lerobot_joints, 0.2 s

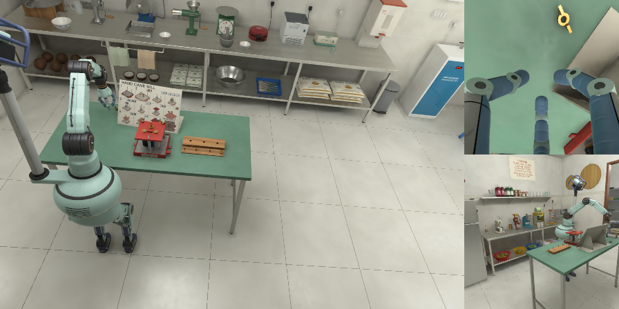R joints -6 41 81 -7 52 113, 562 36 97, -3 -9 -100, -22 -97 9, 36, tips 0 -26 147, 23 13 147, -22 13 147. Torso joints 279. Base. Camera -1085 -600 1437, 68 -11 -73, -4 -99 11
{"j1.pos": -5.7, "j2.pos": 41.3, "j3.pos": 81.2, "j4.pos": -7.2, "j5.pos": 52.1, "j6.pos": 112.8, "grip.pos": 25, "thumb_x.pos": 0.0, "thumb_y.pos": -26.0, "thumb_z.pos": 146.7, "index_x.pos": 22.6, "index_y.pos": 12.6, "index_z.pos": 146.8, "middle_x.pos": -22.3, "middle_y.pos": 12.7, "middle_z.pos": 146.6, "t1.pos": 278.7, "forward.pos": 0.0, "left.pos": 0.0, "turn_left.pos": 0.0}

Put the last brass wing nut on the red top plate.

{"j1.pos": -4.6, "j2.pos": 49.7, "j3.pos": 68.2, "j4.pos": -6.2, "j5.pos": 55.6, "j6.pos": 111.1, "grip.pos": 25, "thumb_x.pos": 0.0, "thumb_y.pos": -26.0, "thumb_z.pos": 146.8, "index_x.pos": 22.9, "index_y.pos": 12.7, "index_z.pos": 146.9, "middle_x.pos": -22.7, "middle_y.pos": 12.7, "middle_z.pos": 146.8, "t1.pos": 278.7, "forward.pos": 0.1, "left.pos": 0.0, "turn_left.pos": 0.0}
